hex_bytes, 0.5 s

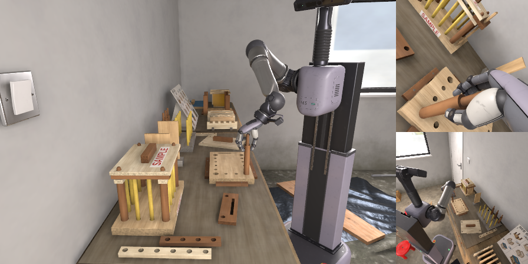R 179 338 916, 0 100 1, -100 0 5, 19, tips 13 22 105, 20 54 105, 5 53 105, -9 34 53. Base. Camera 483, -1 28 96, 100 2 0

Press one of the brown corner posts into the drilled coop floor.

80080A6A1800800800C4B8027C8801800800800800819803800800800800800800
